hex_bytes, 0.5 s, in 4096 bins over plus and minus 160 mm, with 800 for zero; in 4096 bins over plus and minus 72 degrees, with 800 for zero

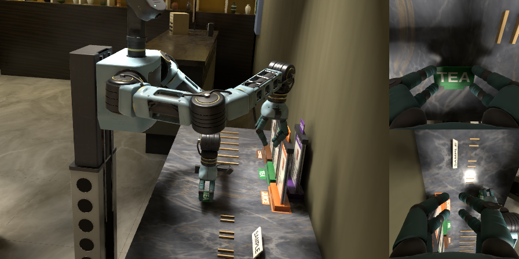R 266 459 1212, -3 100 2, -100 -3 8, 16, tips 18 -16 131, 19 16 131, -19 16 131, -19 -16 131. L 84 745 1349, 0 100 1, -9 1 -100, 57, tips 19 36 119, 19 -37 119, -19 -37 120, -19 36 119. Base. Camera 782, 2 34 94, 100 -5 0

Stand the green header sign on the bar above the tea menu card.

7DF8007FD800800800DB48008008008008008008008008008008008008007E88007FC8008009FD8008008008008008008008008008008008007E0CBD7FA
